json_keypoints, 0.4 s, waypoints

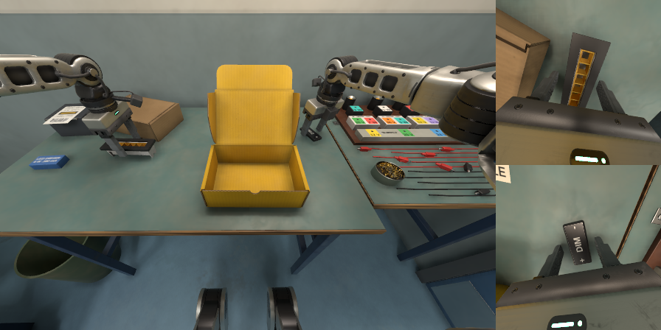R 621 -243 22, 12 5 -99, 39 -92 0, 60. L 526 364 43, 0 0 -100, -100 5 0, 73. Base. Head -1 47. Camera 119 -1 375, 68 -1 -73, -2 -100 0
{"right": {"points": [606.3, -249.1, 140.5, 605.3, -205.9, 21.6, 636.7, -279.6, 21.5]}, "left": {"points": [525.6, 363.9, 163.1, 479.4, 366.0, 43.0, 572.3, 361.5, 43.2]}, "base": [0.0, 0.0, 0.000], "head": [-0.015, 0.820]}

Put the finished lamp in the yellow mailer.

{"right": {"points": [607.1, -249.2, 135.3, 606.2, -205.9, 16.4, 637.6, -279.6, 16.4]}, "left": {"points": [526.0, 363.9, 157.5, 480.1, 365.9, 37.3, 573.0, 361.4, 37.7]}, "base": [-0.1, 0.0, 0.000]}
